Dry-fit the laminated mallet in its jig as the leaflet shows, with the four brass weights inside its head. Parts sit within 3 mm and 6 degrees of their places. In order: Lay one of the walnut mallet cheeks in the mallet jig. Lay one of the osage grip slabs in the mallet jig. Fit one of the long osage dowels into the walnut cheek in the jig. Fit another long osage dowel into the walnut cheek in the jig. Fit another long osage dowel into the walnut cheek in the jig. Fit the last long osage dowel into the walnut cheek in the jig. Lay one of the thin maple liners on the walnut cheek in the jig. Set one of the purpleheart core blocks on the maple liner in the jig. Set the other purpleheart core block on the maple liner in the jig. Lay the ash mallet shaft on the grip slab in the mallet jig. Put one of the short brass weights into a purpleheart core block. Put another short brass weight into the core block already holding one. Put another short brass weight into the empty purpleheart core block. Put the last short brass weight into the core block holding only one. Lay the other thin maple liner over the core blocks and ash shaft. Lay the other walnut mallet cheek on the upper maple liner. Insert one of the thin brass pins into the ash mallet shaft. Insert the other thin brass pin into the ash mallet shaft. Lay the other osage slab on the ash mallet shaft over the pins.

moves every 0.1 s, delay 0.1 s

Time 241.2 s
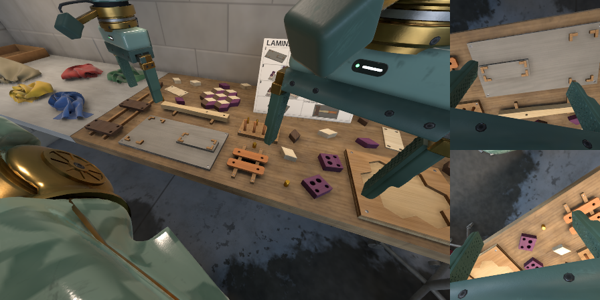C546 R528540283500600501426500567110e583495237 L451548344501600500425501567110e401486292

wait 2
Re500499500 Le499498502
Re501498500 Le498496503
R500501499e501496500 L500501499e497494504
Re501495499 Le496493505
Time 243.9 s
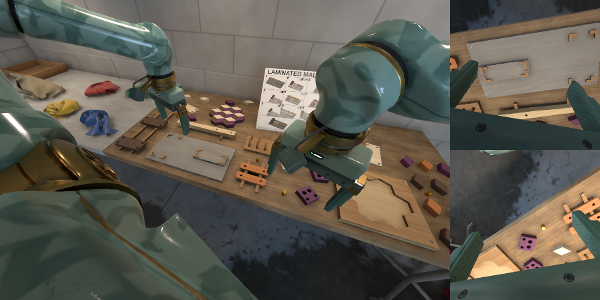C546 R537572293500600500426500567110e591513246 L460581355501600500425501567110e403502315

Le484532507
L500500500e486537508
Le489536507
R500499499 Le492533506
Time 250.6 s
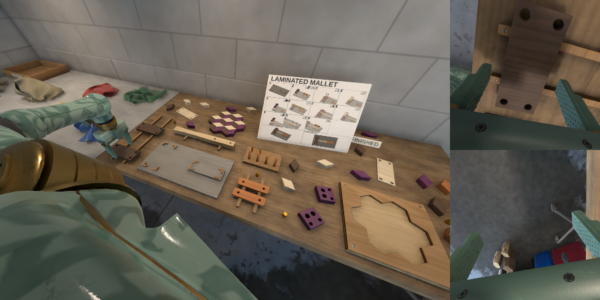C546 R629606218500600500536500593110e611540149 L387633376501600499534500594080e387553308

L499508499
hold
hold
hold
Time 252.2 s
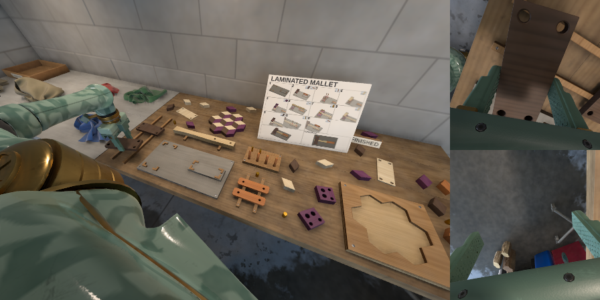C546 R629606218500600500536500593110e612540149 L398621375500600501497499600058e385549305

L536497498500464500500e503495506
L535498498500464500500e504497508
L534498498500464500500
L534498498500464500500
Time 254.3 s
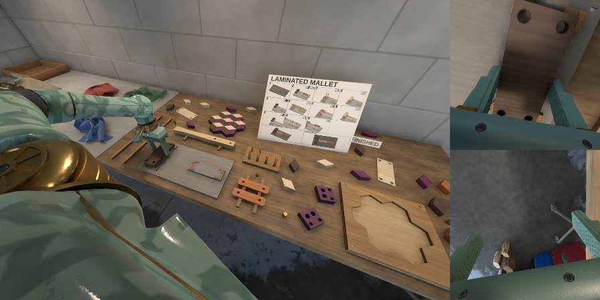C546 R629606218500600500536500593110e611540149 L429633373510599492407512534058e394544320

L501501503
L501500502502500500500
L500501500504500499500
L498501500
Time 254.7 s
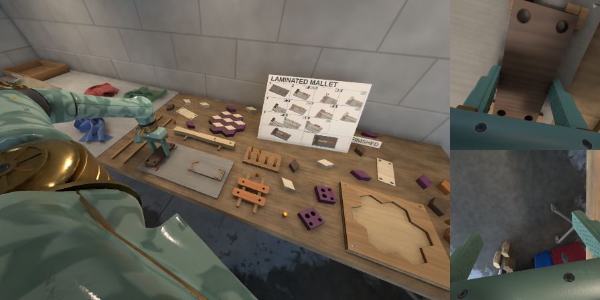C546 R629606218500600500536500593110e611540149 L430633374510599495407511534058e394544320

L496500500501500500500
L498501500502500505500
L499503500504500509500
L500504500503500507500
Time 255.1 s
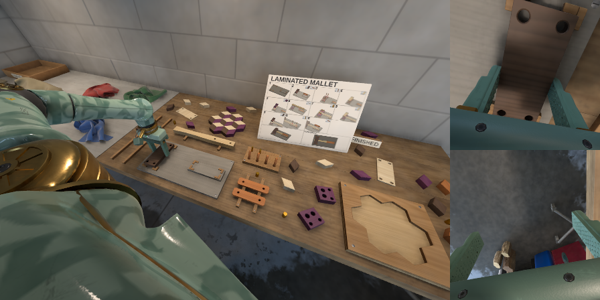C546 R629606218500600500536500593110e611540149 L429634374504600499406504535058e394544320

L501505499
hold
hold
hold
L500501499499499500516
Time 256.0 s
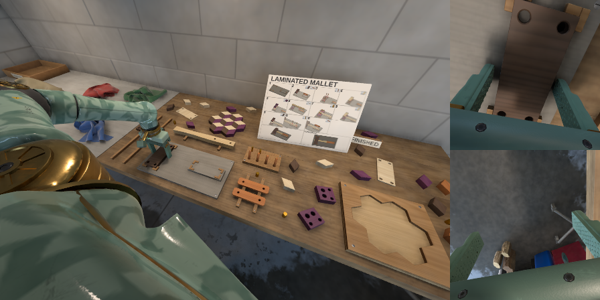C546 R629606218500600500536500593110e611540149 L429636374502600500406502534074e395544321

L500476500e492503488
L505469498500502500500
L514472494500506500500
L528479488500512500500
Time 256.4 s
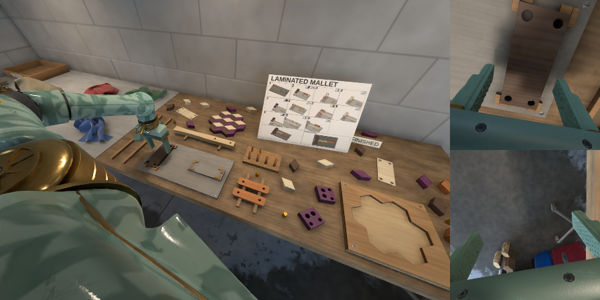C546 R629606218500600500536500593110e612540149 L432624373502600500408502538074e392544317

L544486482499519500500
L555491478499524500500
L561494476500527500500
L562496475500529500500
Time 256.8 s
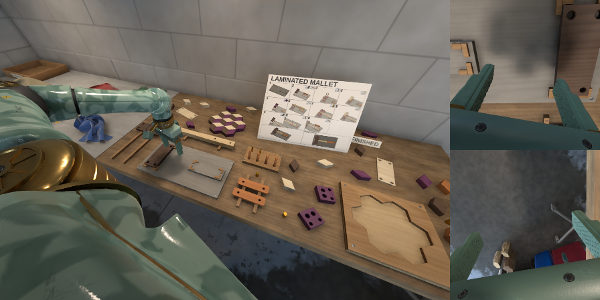C546 R629606218500600500536500593110e611540149 L450620365501600499422501563074e395543321

L562496475500530500500
L562496475500531500500e538493532
L562495475500532499500
L561495476500532499500
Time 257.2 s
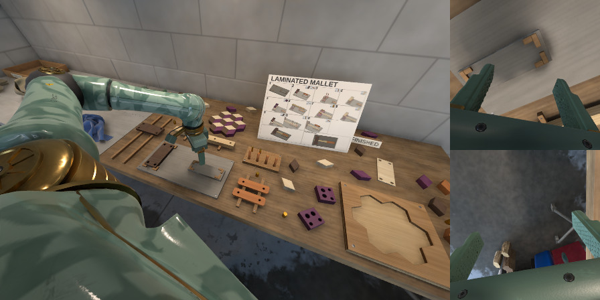C546 R629606218500600500536500593110e611540149 L481618353500600500464500593074e413541337

L561496474499531500500
L562495475500530500500
L562495475500529499500
L560497475500526499500e560496512
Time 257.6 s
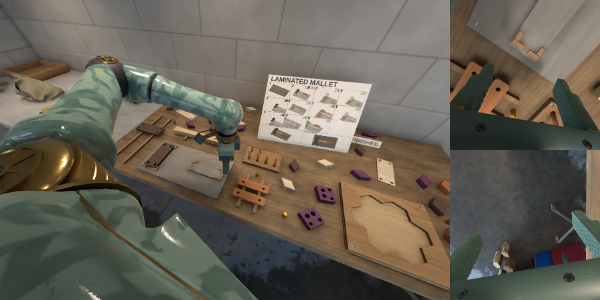C546 R629606218500600500536500593110e611540149 L507617341500600500509500600074e439539347

L557500477500523499500
L547506481500518499500
L530513488500512499500
L514514495500506499500
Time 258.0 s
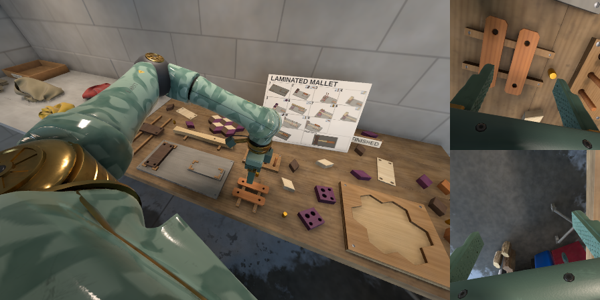C546 R629606218500600500536500593110e611540149 L527619333500600500537500593074e460540348

L505507499
hold
hold
L499500500500500500500
L499503500500500500471
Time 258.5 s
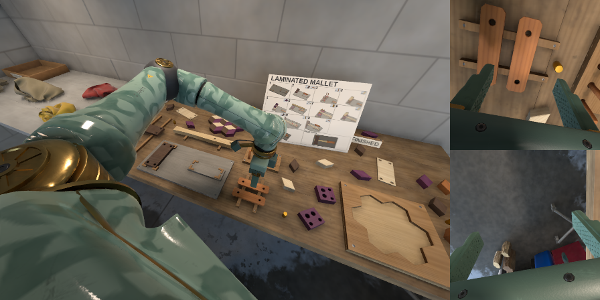C546 R629606218500600500536500593110e611540149 L528621332500600500538500592074e462542348

L498510499
L497515499
L497517499
L498516499
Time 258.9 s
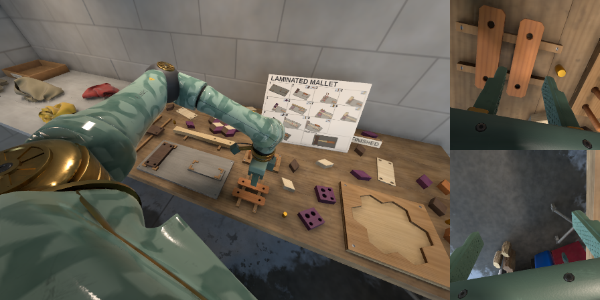C546 R629606218500600500536500593110e611540149 L528626332500600500538500593045e462545348

L498516498
L498516499
L498515499
L499511500
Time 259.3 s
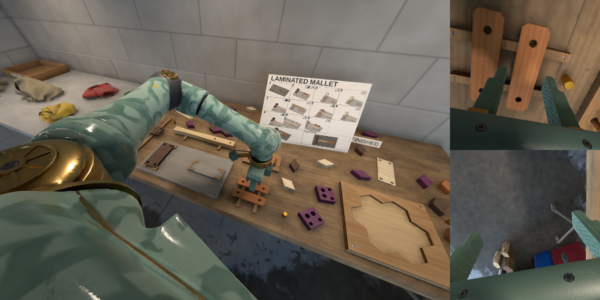C546 R629606218500600500536500593110e611540149 L527633332500600500538500593045e462549347

hold
hold
hold
hold
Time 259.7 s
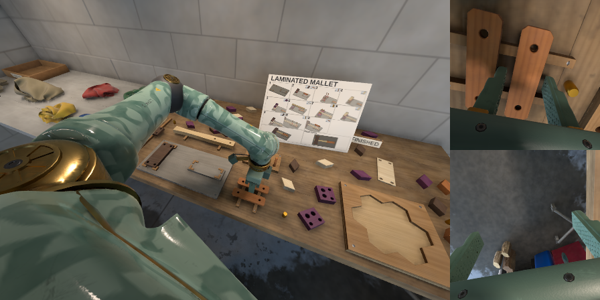C546 R629606218500600500536500593110e611540149 L527635332500600500538500593045e463550347

L500500500499500500460
L500500500499500500460
L499500500500500500460
hold
L500497500
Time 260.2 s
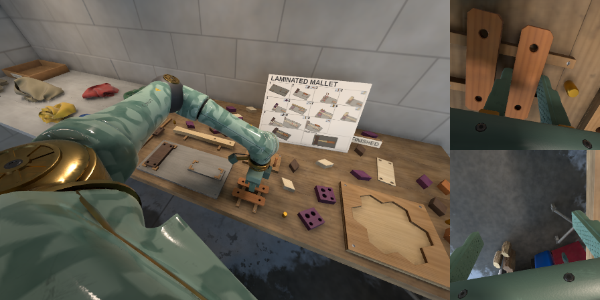C546 R629606218500600500536500593110e611540149 L527635332500600500538500592031e462550347

L500485500
L499472500
L493470502
L485474506
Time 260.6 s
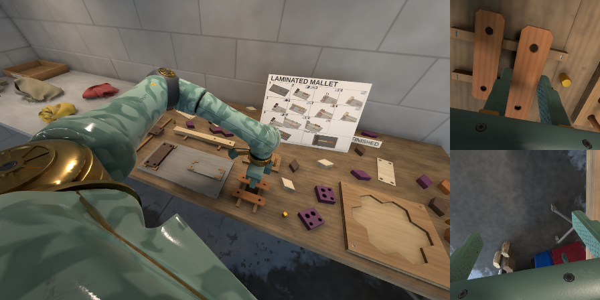C546 R629606218500600500536500593110e611540149 L526626332501600500538500592031e459545348

L471482512
L459489517
L452495519
L451497520500499500500
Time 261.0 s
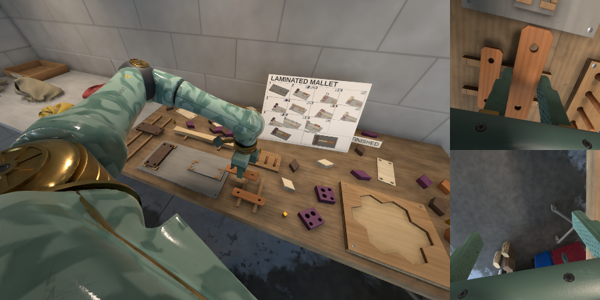C546 R629606218500600500536500593110e611540149 L510620339501600500538500592031e441542347

L451499520
L452500520
L453504519e459499483
L457509517
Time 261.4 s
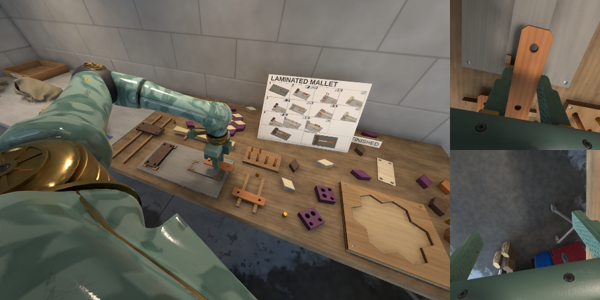C546 R629606218500600500536500593110e611540149 L492620347502600500537500593031e425542343

L471516511
L487520505
L497513501
L500504500
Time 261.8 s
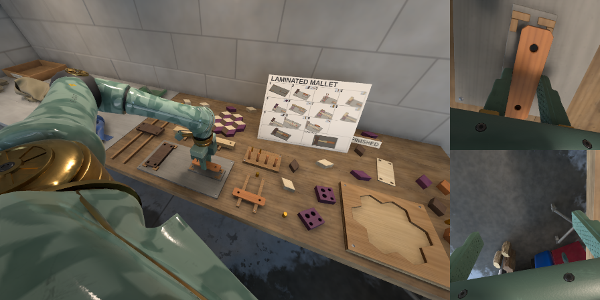C546 R629606218500600500536500593110e611540149 L482628351501600500537500593031e416544338

hold
hold
L499501498497500503500
L498503497493500505500
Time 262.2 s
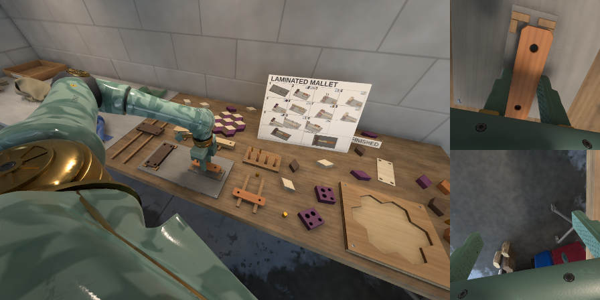C546 R629606218500600500536500593110e612540149 L482628351500600498537502593031e417544339

L497505496492500506500
L497505497493499506500
L499504498
L500504499499500501500
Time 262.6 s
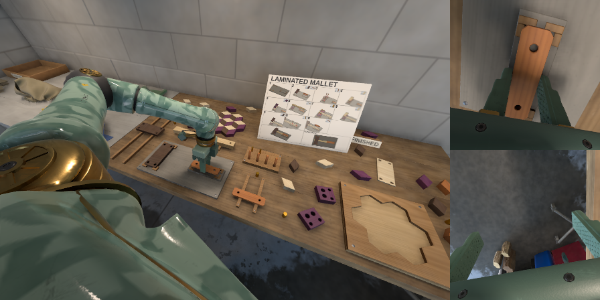C546 R629606218500600500536500593110e611540149 L481630350492599489536513592031e421545341

L501502499
L503500499
L502501499499500498500
L501502500499500497500
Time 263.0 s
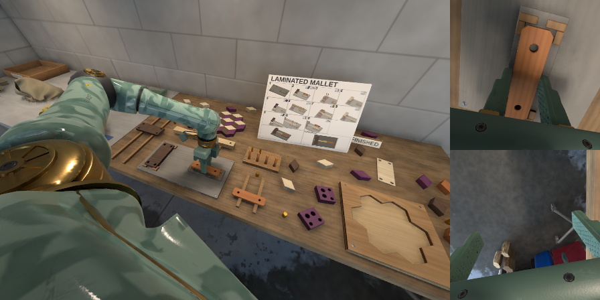C546 R629606218500600500536500593110e611540149 L481631349493599488536514592031e422545341

L500501501499500497500
L500500503501500498500
L500501502507500497500
L500502501513500496500
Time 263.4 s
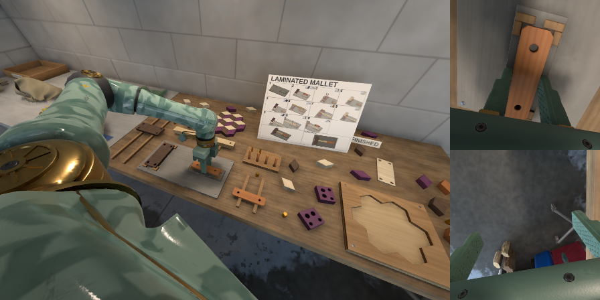C546 R629606218500600500536500593110e611540149 L481632350497600492537509592031e419546340

L500503500510500496500
L499503499
hold
hold
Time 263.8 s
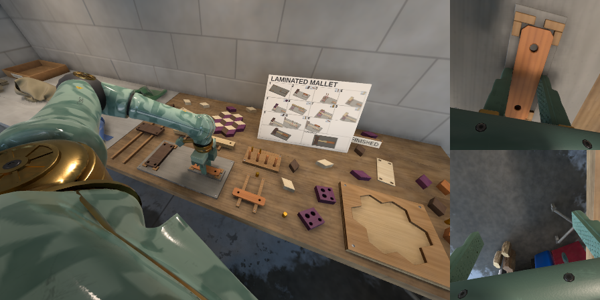C546 R629606218500600500536500593110e611540149 L481633350500600501537499593031e417546339

hold
L499501499500500500517
hold
hold
hold
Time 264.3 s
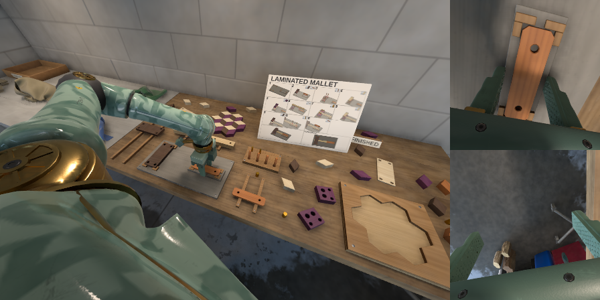C546 R629606218500600500536500593110e611540149 L481633350501600501537499593048e417546339

L500498500
L502484500
L508469502
L522467508
L538474514e532489516
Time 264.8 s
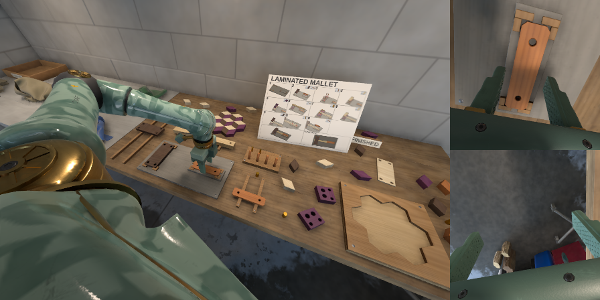C546 R629606218500600500536500593110e612540149 L484624351501600501537499593048e418543340

L547481517
L549484518
L548486517
L548486517500500500500
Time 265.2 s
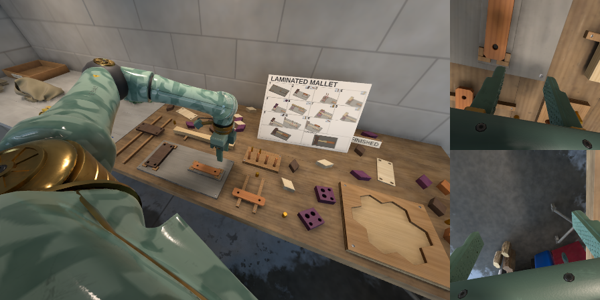C546 R629606218500600500536500593110e611540149 L501617357500600500537500593048e432540345

L548490517
L546494516
L534504512
L520511507
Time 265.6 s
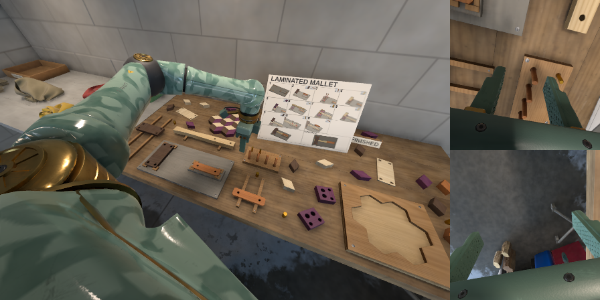C546 R629606218500600500536500593110e611540149 L524613365499600500537501593048e457540348

L508509503
hold
hold
hold
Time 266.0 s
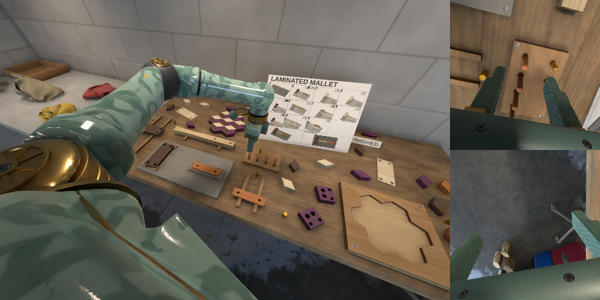C546 R629606218500600500536500593110e611540149 L527616366500600500537500593048e460542348

hold
hold
L499500500
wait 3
L499503500500500500479
L499507500
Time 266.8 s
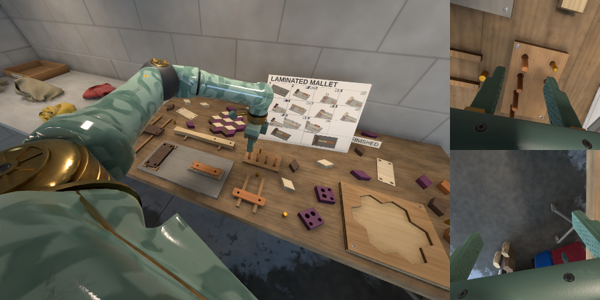C546 R629606218500600500536500593110e611540149 L527616366500600500537500593048e460542348

L499509500
L500508500
L500508500
L499508500
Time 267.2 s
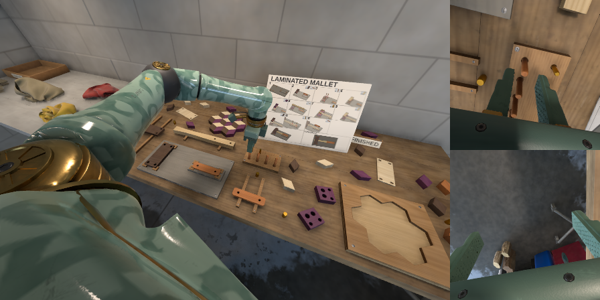C546 R629606218500600500536500593110e611540149 L527620366500600500537500593027e460544348

L499509499
L500508499e502501500
L500508500
L500508500
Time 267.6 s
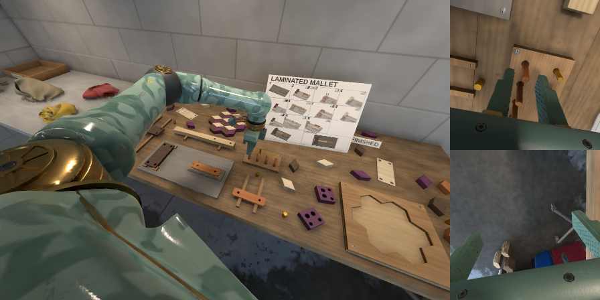C546 R629606218500600500536500593110e611540149 L527623366500600500537500593027e461545348

L499509500
L499508500
hold
L500501499
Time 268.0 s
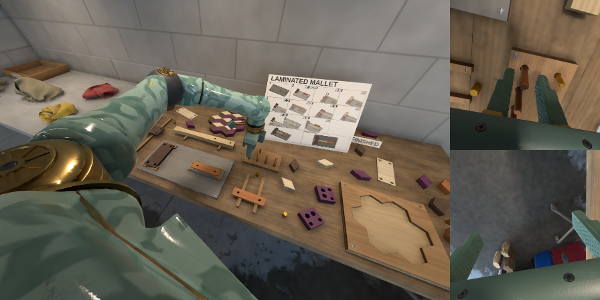C546 R629606218500600500536500593110e611540149 L527627366500600500537500593027e461547348

hold
hold
L500500500500500500473
hold
hold
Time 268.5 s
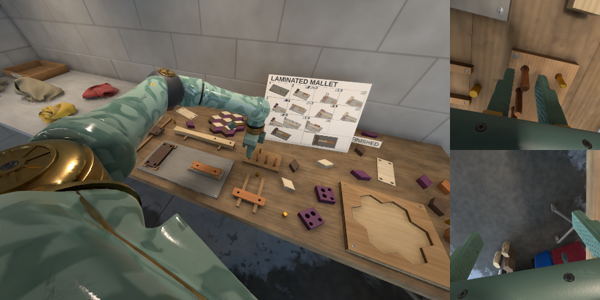C546 R629606218500600500536500593110e611540149 L527627366500600500537500593009e462547348

hold
L500496500
L500483500
L500469500
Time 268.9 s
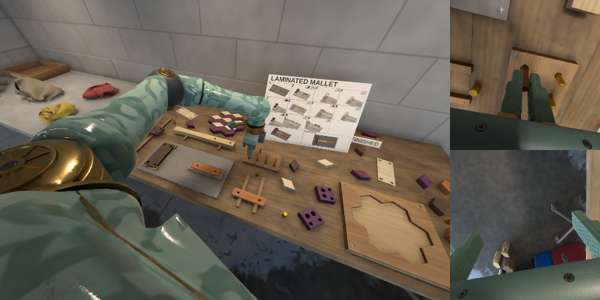C546 R629606218500600500536500593110e611540149 L527624366500600500537500593009e461546348

L499463500
L496465500499500500500
L484474503
L469484506
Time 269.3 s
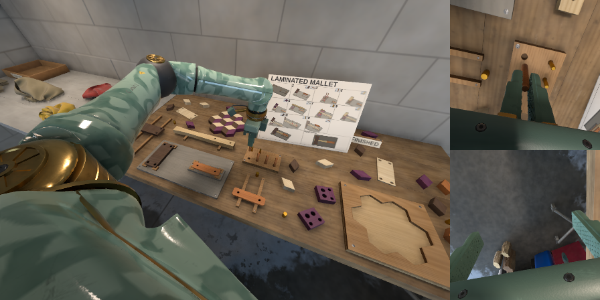C546 R629606218500600500536500593110e611540149 L524610367500600500537500593009e455539348

L454492509
L445497511e450498494
L440500512e450500491
L439502512e450501487
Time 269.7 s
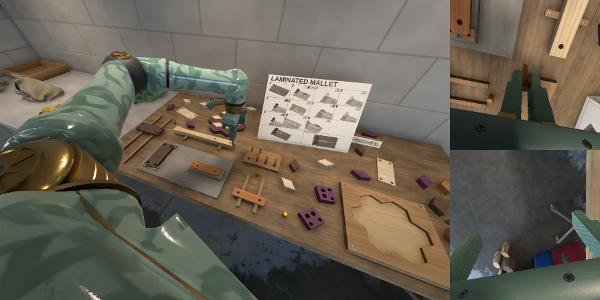C546 R629606218500600500536500593110e611540149 L502608372501600500537500593009e435538346

L439503512e452503484
L440502512e456504482
L440501511e458504479
L439501512500500500500
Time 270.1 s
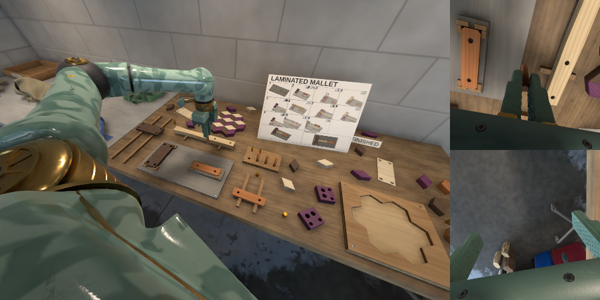C546 R629606218500600500536500593110e611540149 L479609376501600500537500593009e420539341

L439502512
L440502512
L440502511
L441503511
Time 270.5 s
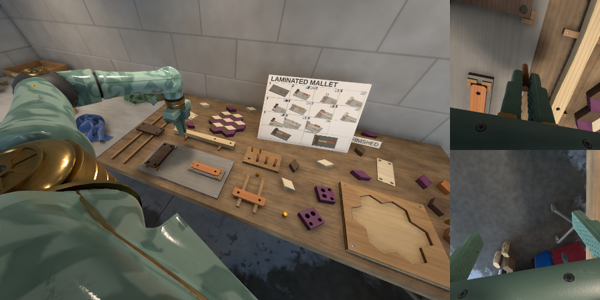C546 R629606218500600500536500593110e611540149 L449611382501600500537500593009e402542329

L444507511
L452511510
L469517506
L486520502
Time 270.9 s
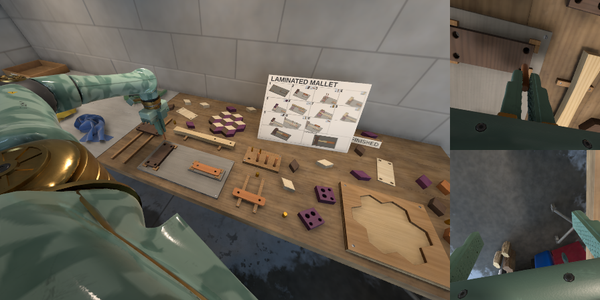C546 R629606218500600500536500593110e612540149 L431614386501600500537500593009e398542324

L496513500
L500504500500500500500
hold
hold
hold
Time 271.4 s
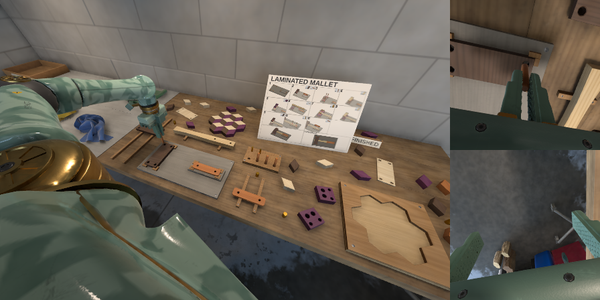C546 R629606218500600500536500593110e611540149 L429619387501600500537500593009e398542324

hold
L501500499
hold
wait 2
L501506500
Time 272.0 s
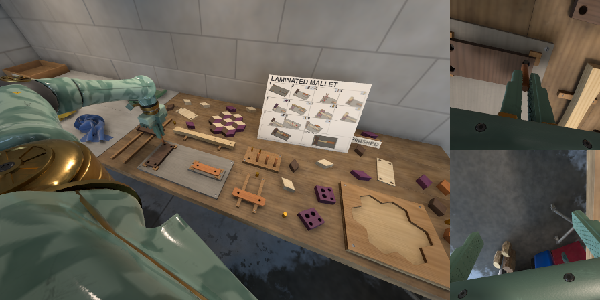C546 R629606218500600500536500593110e611540149 L429619387501600500537500593009e398542324

L502514501500500501500
L502516501
L501514501
L499508499
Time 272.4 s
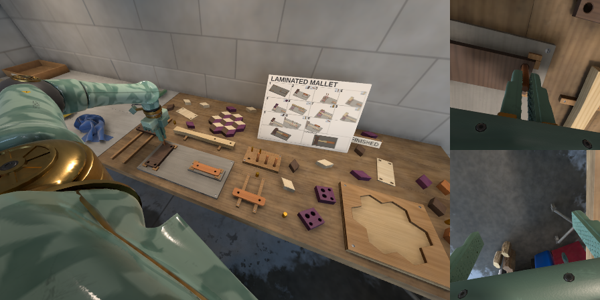C546 R629606218500600500536500593110e611540149 L430625387500600500537500593009e400543326

hold
hold
L500501500
L500501500500500500513
hold
